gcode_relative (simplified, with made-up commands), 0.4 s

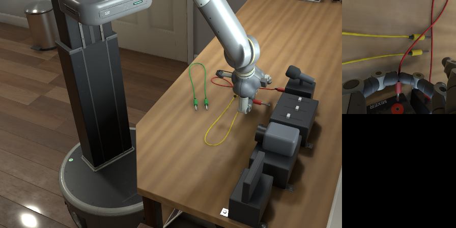R 574 252 37, -13 40 -91, -34 84 42, 0, tips 0 -13 157, 30 98 176, 0 10 159, -30 98 176. Base. Camera 1282 -641 856, -63 48 -61, 63 77 -4

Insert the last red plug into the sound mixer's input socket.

G91 G1 X22.6 Y9.9 Z0.3 A-0.1 B-0.1 C-0.3 S0.0
